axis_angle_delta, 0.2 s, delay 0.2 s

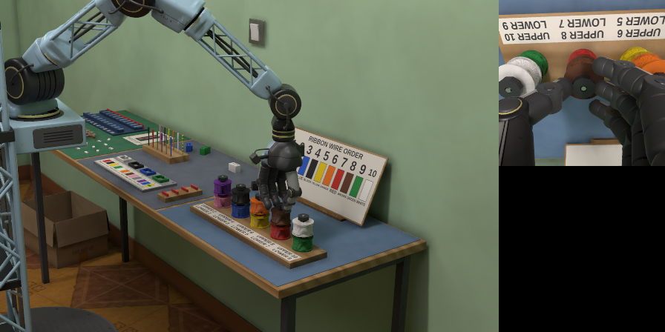R 579 -542 119, 0 0 -100, -4 100 0, 25, tips 0 -23 175, 30 21 178, 0 26 178, -30 21 177. Base. Camera -384 -2140 821, 45 84 -31, 88 -47 1

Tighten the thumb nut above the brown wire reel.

position: -0.2 -0.1 0.1; rotation: 0.00 -0.01 -1.00 45.6; gripper: 0.8; thumb: 0.0 2.5 -1.1; index: 0.0 -1.3 -0.5; middle: 0.0 -1.9 -0.5; ring: 0.0 -1.2 -0.4
base: 0.0 0.0 0.0
